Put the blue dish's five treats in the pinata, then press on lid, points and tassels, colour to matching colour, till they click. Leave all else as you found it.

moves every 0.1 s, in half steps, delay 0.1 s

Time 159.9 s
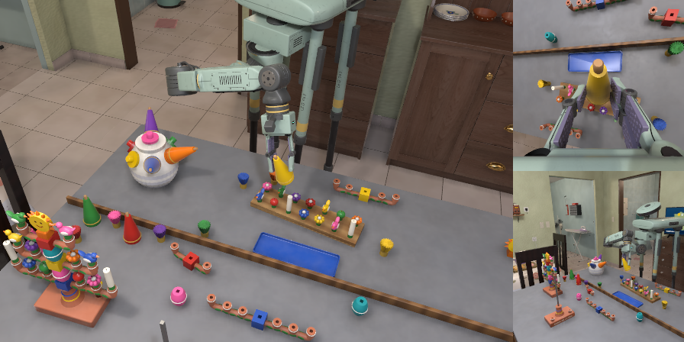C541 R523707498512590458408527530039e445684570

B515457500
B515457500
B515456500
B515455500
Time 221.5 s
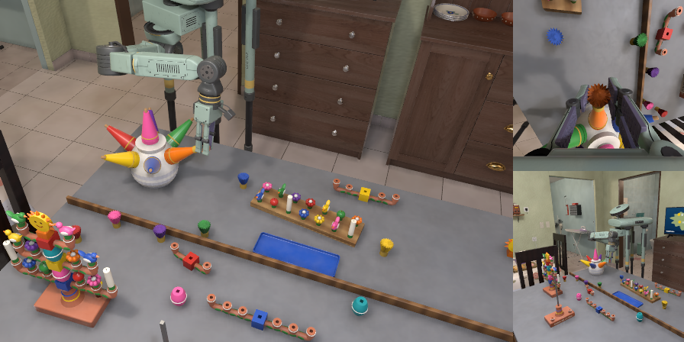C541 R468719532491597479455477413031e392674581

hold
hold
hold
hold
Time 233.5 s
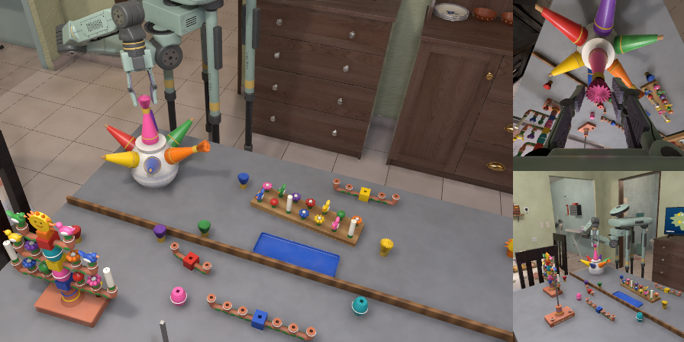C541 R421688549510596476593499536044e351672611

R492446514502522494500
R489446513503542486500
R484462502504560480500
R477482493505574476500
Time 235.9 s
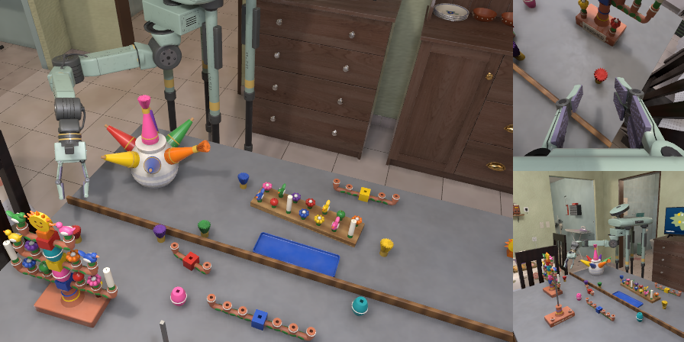C541 R373737492508576435403490476052e339704617

R502550458498520484500
R505528472498508495500
R503518486
hold
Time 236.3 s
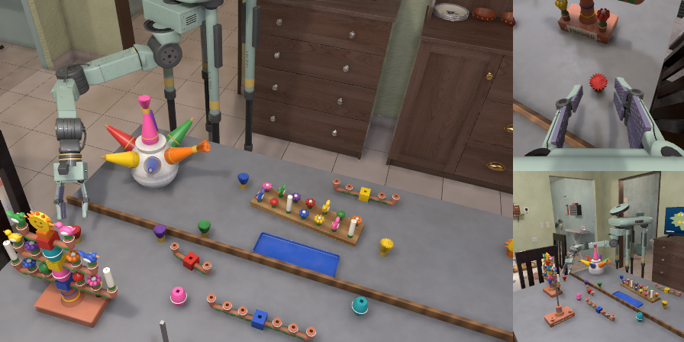C541 R373747484508574434401500489052e343711611

hold
hold
hold
R500510489
R500522478
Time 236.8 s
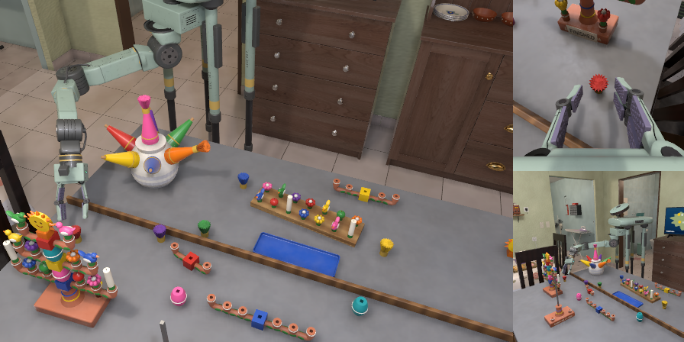C541 R373747483507574433401500489052e343712611

R503534471
R504536469
R501528475
R500520483
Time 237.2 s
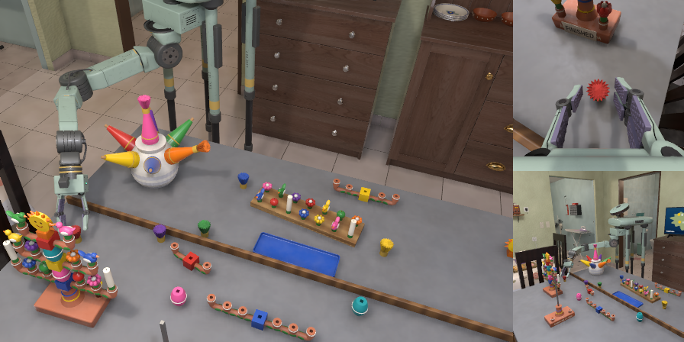C541 R374754477508574434401500489052e347714606

R501510492
hold
hold
R500500500500500500474
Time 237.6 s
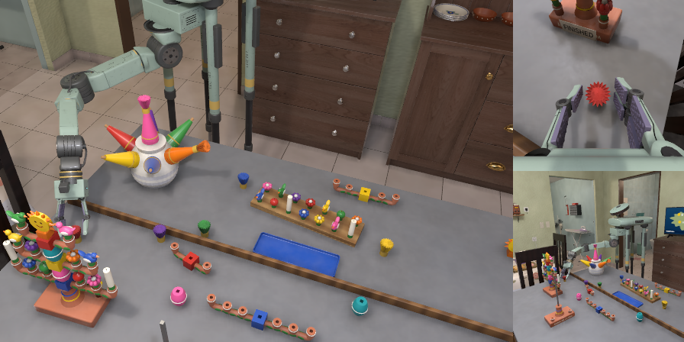C541 R374756476507574433401500489052e348715604

hold
hold
hold
hold
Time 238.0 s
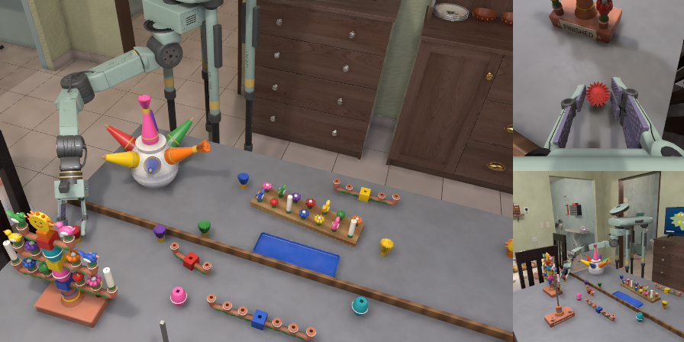C541 R374756476507574433401500489037e348715604

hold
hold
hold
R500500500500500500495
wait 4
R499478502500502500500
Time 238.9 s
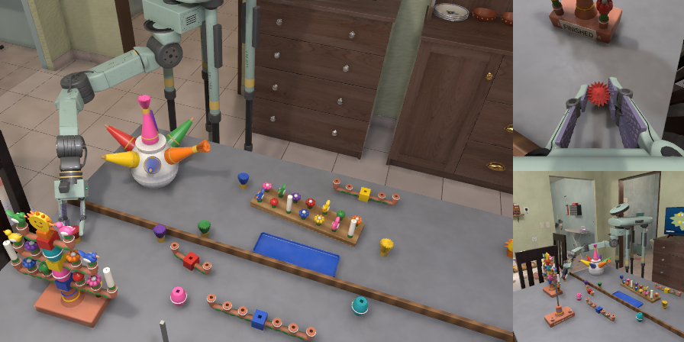C541 R374756476507574433401500489031e348715604

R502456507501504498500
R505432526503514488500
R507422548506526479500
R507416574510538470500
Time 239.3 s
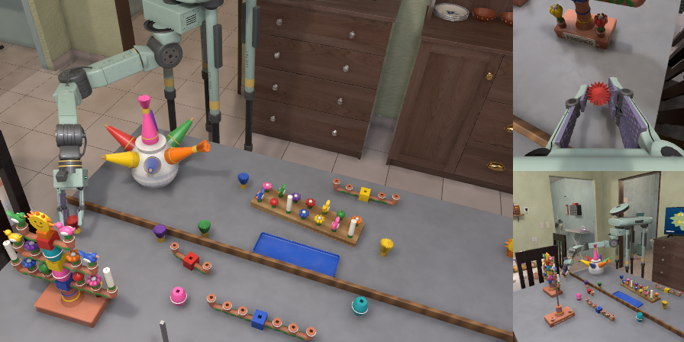C541 R374746479507575434400506497032e347711606

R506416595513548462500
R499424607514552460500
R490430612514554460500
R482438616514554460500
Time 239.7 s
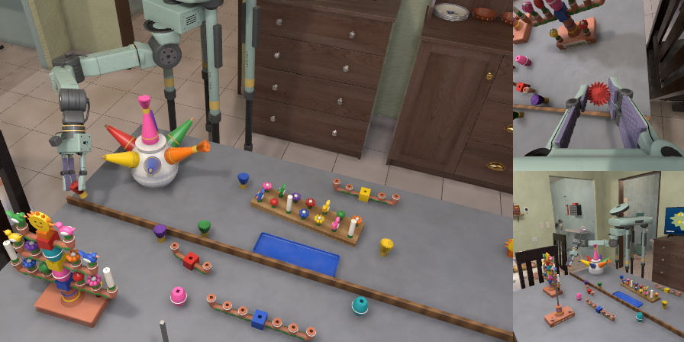C541 R375728500504578438411531532031e339704617

R475446617515552463500
R468456619516550465500
R463460621516550465500
R461466620518548466500
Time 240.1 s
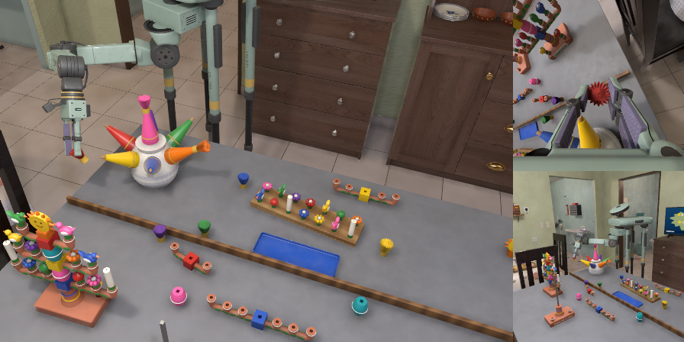C541 R369717525503583444440546565031e332700634

R460470624520550467500
R463476625522552466500
R472480626525554463500
R491492615533552459500e497494563
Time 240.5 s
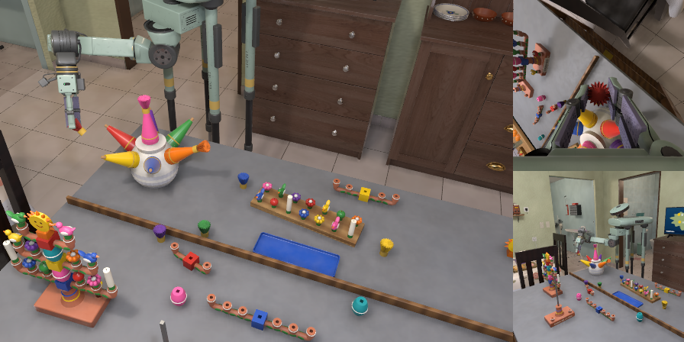C541 R361711552505589454481546587031e328697653

R513506593537544456500e499502534
R532520556531530465500
R541528522522518477500
R540526503513508488500
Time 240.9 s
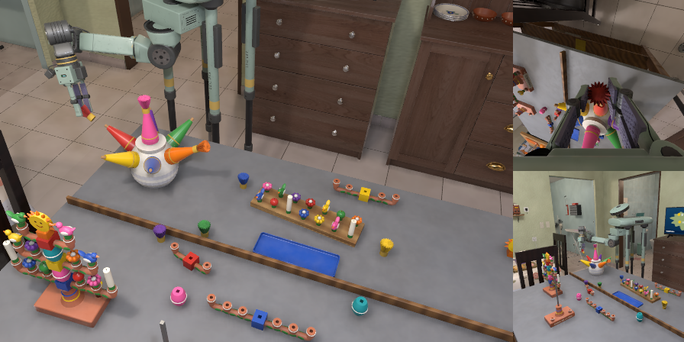C541 R364713568518594471517526595031e328698662

R532520495
R517510496
R505504498
hold
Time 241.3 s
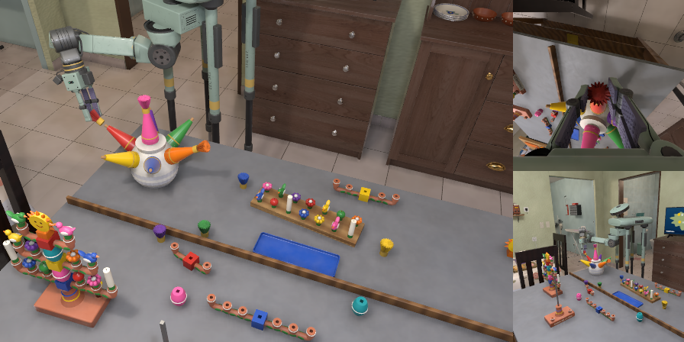C541 R370716568521594474520522596031e328698659

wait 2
R503500499
R506504496503496499500
R509506495
R508506497
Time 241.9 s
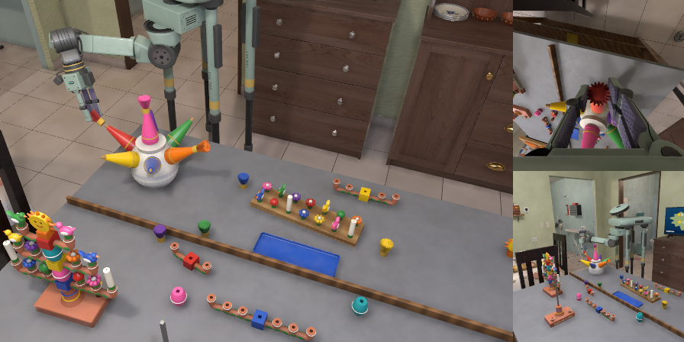C541 R370717567521594475519521596031e328698658

R507506498
R507504498
R508504497
R505504498
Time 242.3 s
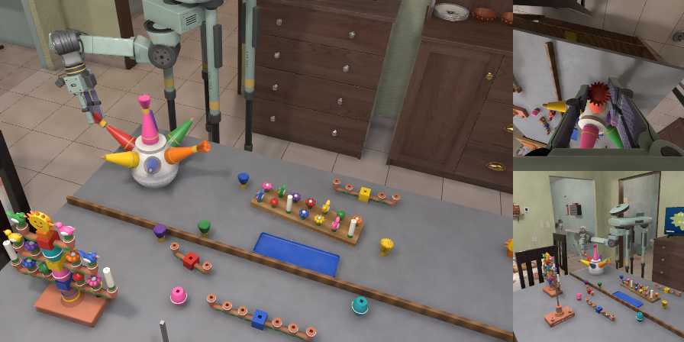C541 R372718567522594476518521596031e328698657

R505504498
R507504498
R508506497
R508504497
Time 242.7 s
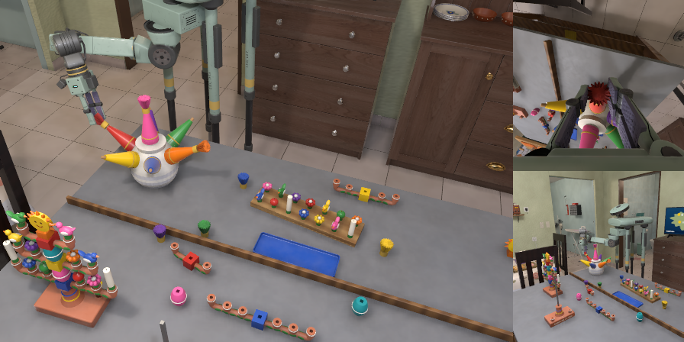C541 R373719566522595476518521596031e328698657

R508504497
R510506497
R500500500
hold
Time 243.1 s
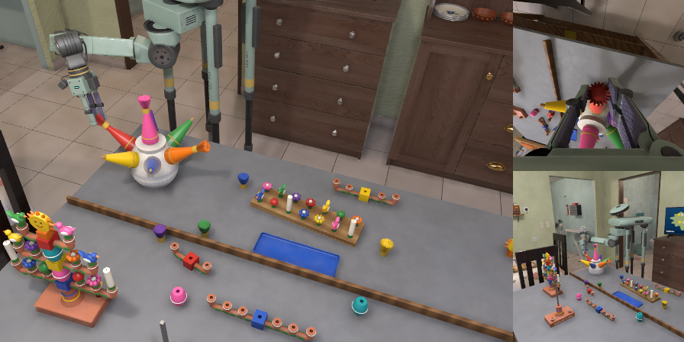C541 R374719566521595476518521596031e328698656

hold
R501500498
hold
hold
hold
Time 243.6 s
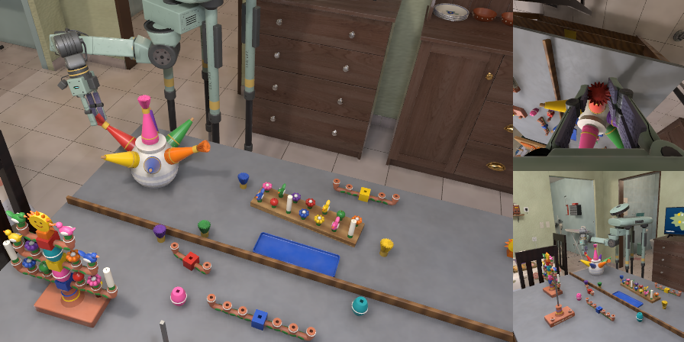C541 R374719566522595476518520596031e328698656

hold
hold
R498498499
hold
hold
R497498501
hold
hold
R500500500500500500500
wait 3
R500500500500500500513
R497498501
hold
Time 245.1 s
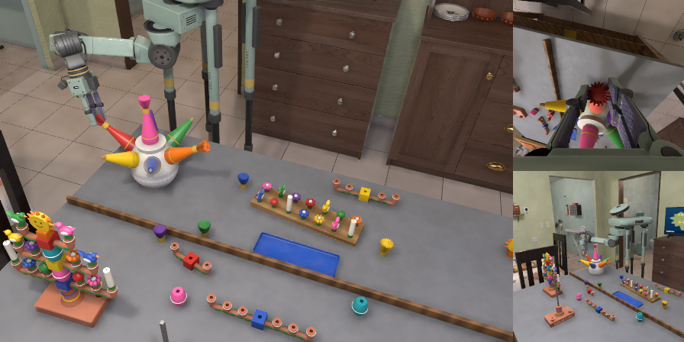C541 R374719566522595476518520596033e328698656

hold
hold
hold
R496480505500500500505
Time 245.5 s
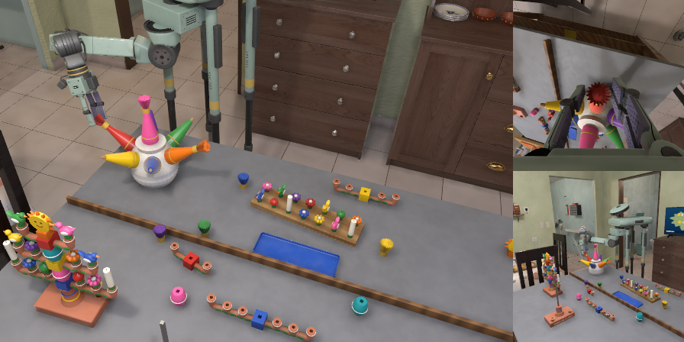C541 R374719566522595476518520596044e328698657

R492458510
R498438516499498502500
R516434519500494504503
R561456515499488513500
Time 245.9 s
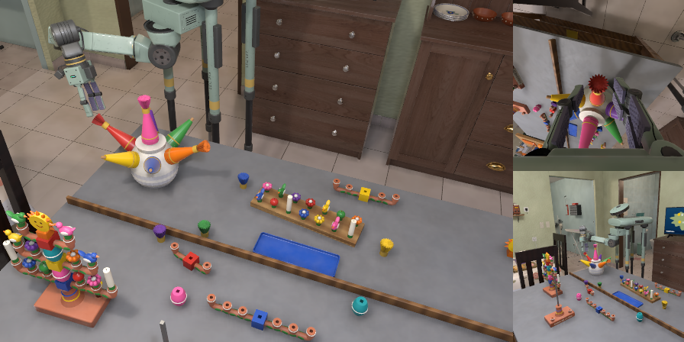C541 R373709568521595476517521596050e328694657

R607484508496480520500e514448454
R630500502494476526500e521444431
R630506502495476528500e532432420
R633510501495476530500e545422408
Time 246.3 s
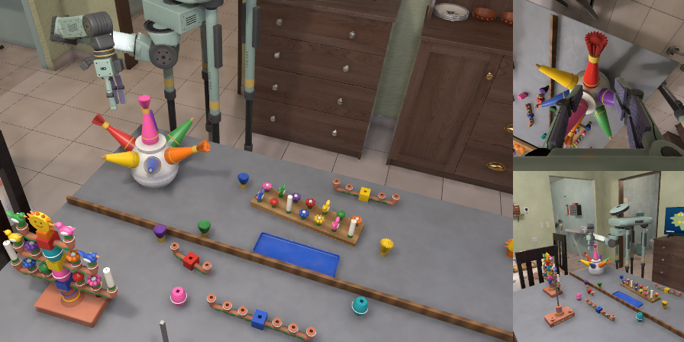C541 R396705570509596475499525597052e331682648

R631512500497476529500e561418399
R630512498498476527500e580428385
R633512496497476529500e597444368
R633514496499478530500e616444374
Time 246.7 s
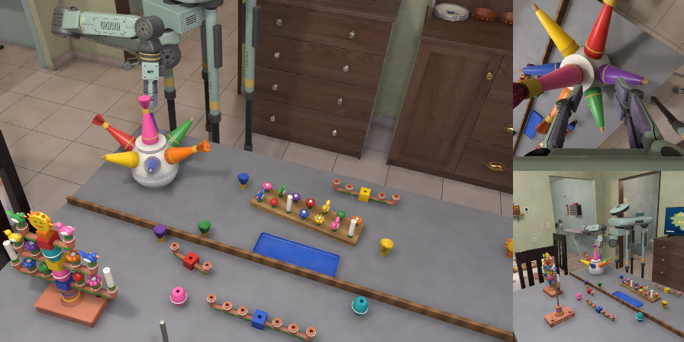C541 R424708570492596473476524594052e345665627

R631518496499478530500e637438393
R632520492499478530500e651452401
R627520490502480529500e654484404
R628524486502482527500e661514402
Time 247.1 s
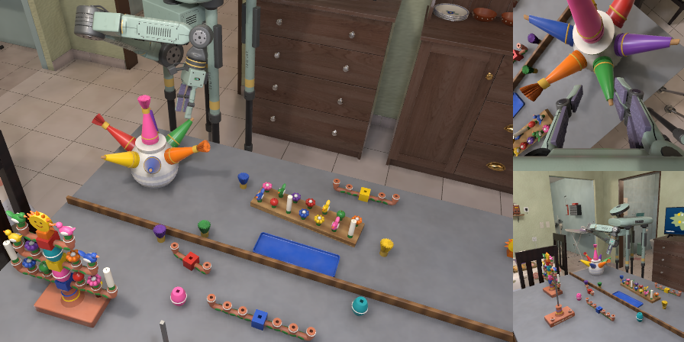C541 R452712569474592471457516589052e374653602

R628530482500482526500e664538412
R625538476500484526500e665540436
R621546470500486526500e664540460
R613554463499488523500e651542478
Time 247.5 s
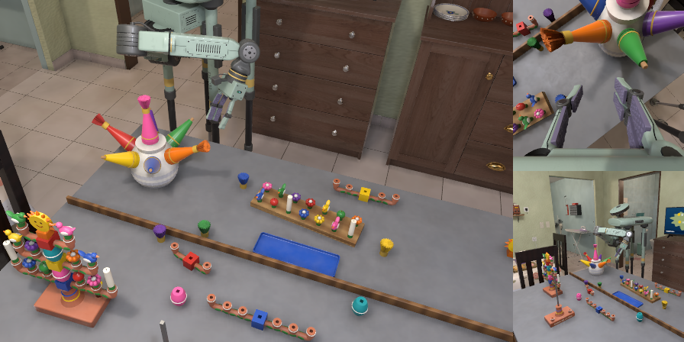C541 R479718565459586468445505583052e409658584

R609564453496490522500e645542493
R592572442493494517500e622550501
R578580434491498512500
R548580437491500505500
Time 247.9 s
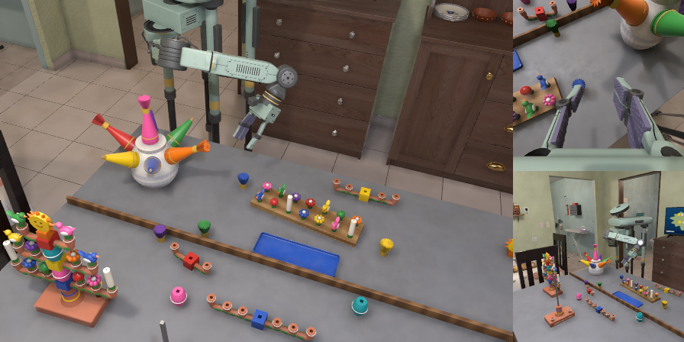C541 R501732554448577464441498580052e441668582

R525574443492500503500
R504556458494500500500
R491538475
R488520487
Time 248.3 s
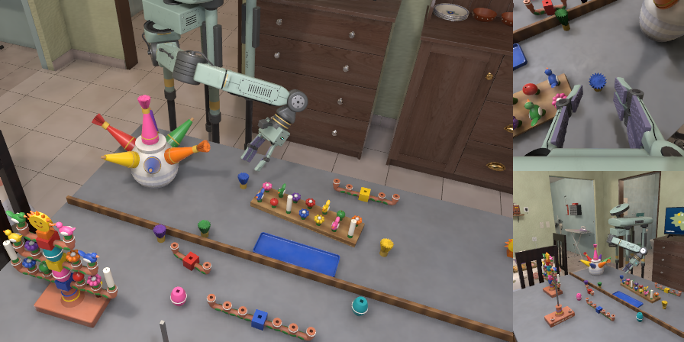C541 R506745544446574461441500581052e452679582

hold
hold
hold
hold
R491512494
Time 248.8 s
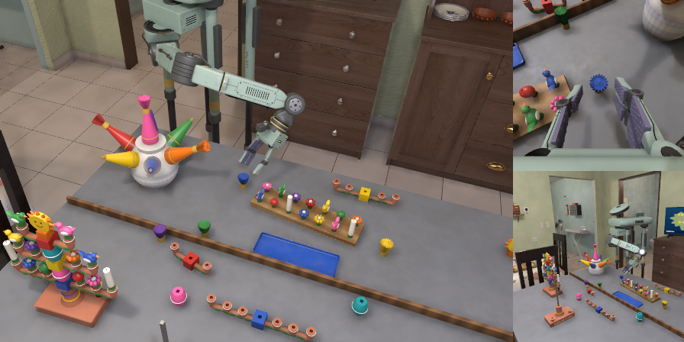C541 R505747543446574460441501581052e451680581

R483524489502500501500
R474534483
R473536481
R478530485
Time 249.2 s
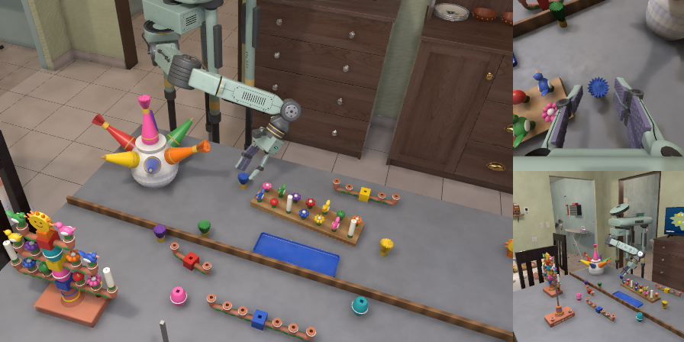C541 R500752541446574461441500581052e448682579

R485520490
R491510494
hold
hold
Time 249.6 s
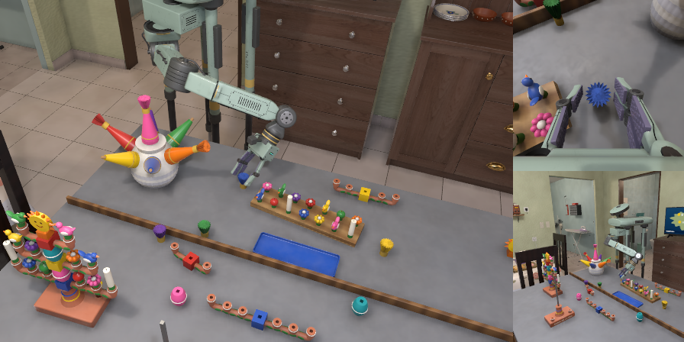C541 R498756539446575461441500581052e446684578

R500500500500500500474
hold
hold
hold
hold
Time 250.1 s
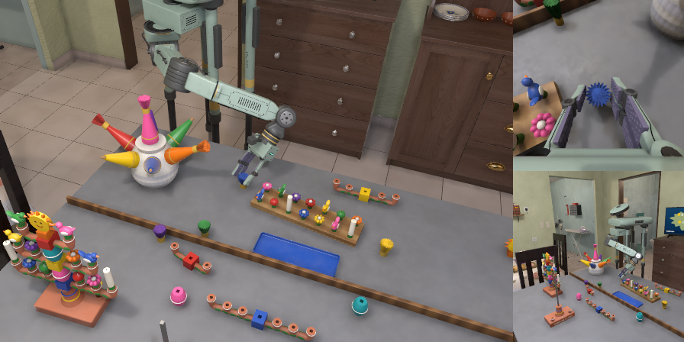C541 R498756539446575461441500581036e446684578

hold
hold
hold
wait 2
R500482500
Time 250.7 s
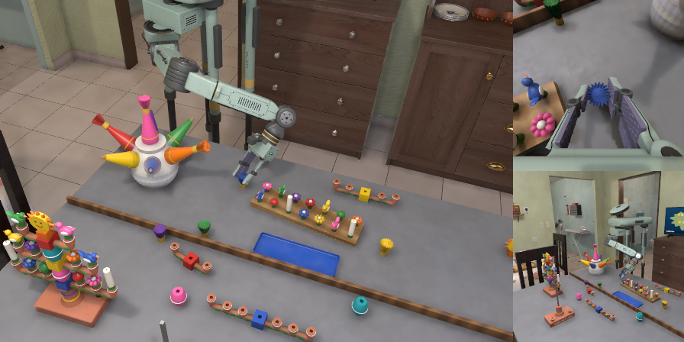C541 R498756539446575461441500581031e446684578

R499460502
R493436506500498500500
R485418511498496499500
R468406522501494498500
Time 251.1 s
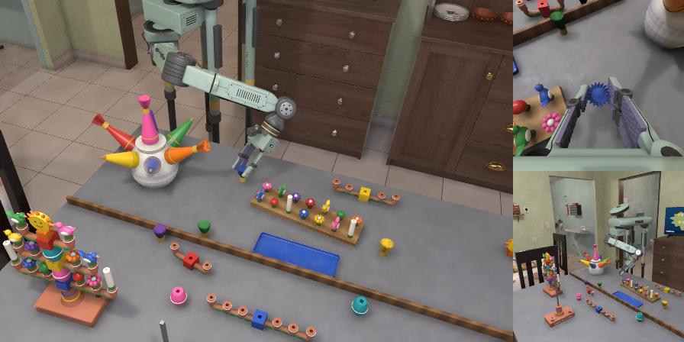C541 R497746540447575460440500580031e444679579

R450402530507492498500
R430408530513488499500
R417422530518488498500
R404434531523486501500e388458516
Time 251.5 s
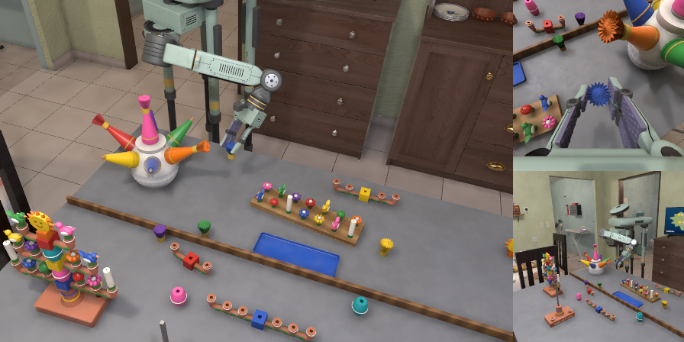C541 R485726545452578460434497575031e429665581

R398446531527486502500e384488510
R390456528530486501500e383498514
R389462525530486501500e387496524
R401470523528486500500
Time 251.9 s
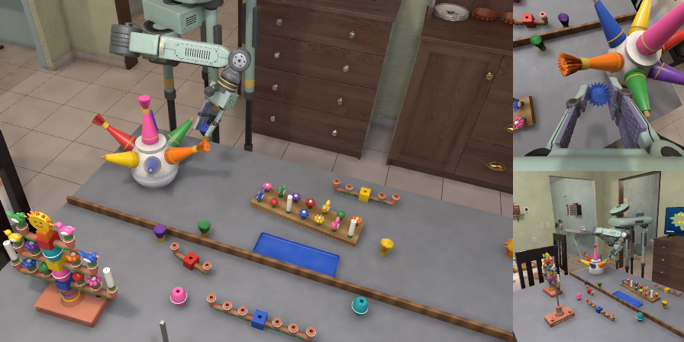C541 R463715552456585470426484565031e404659585

R415476518525488501500
R439484513519492501500
R462492509513494501500
R481496503
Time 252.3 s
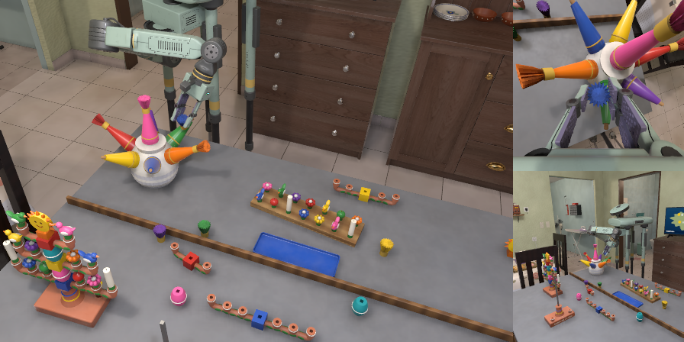C541 R447710555458588480421475556031e386658591

hold
hold
hold
B500501500
B499503500
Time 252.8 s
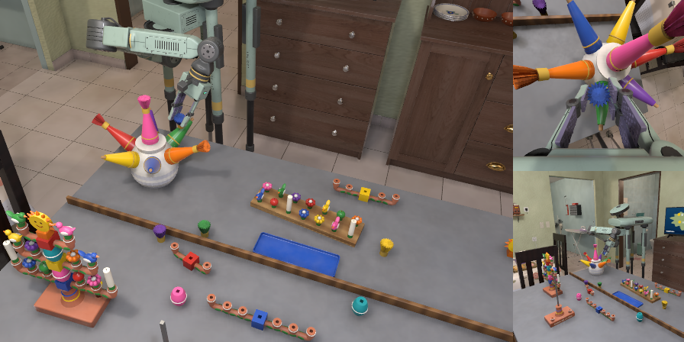C541 R446710556458589481420474554031e384659591

B498506500
B496510500
B495514500
B494517500
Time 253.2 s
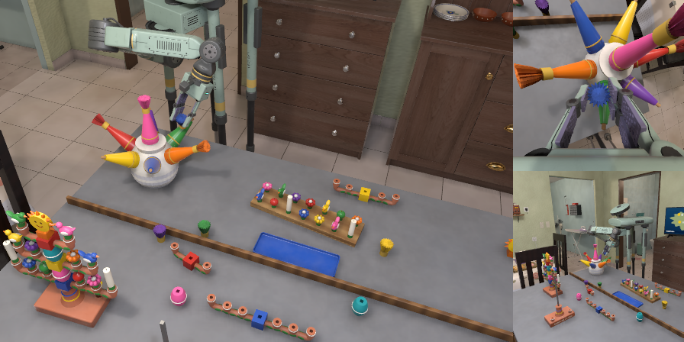C541 R448710555458589481420474554031e387659590

B493520500
B492523500
B491526500
B491528500
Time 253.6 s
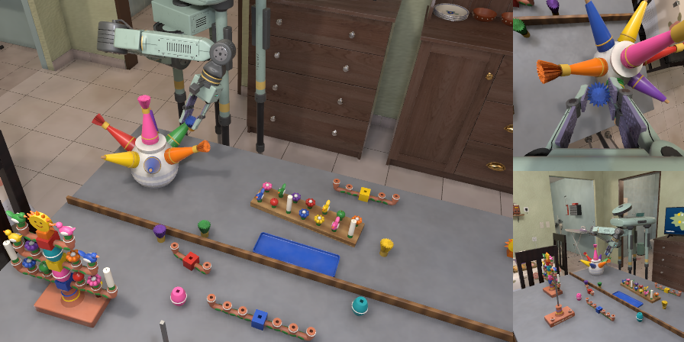C541 R456710552458589481420474554031e395659587

B489532500
B488534500
B488536499
R499500502 B487538499
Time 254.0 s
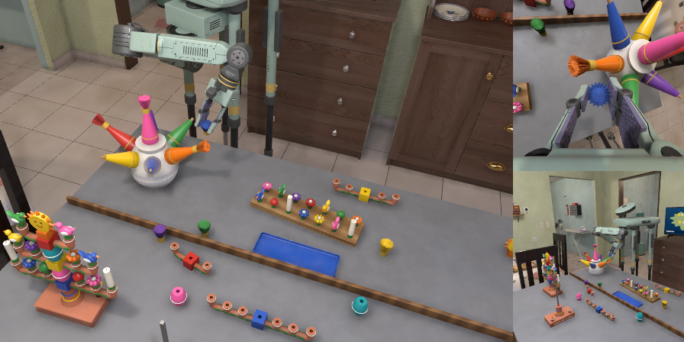C541 R470710547458589481420474554031e408659583

B486539500
B486540500
B486542500
B485544500
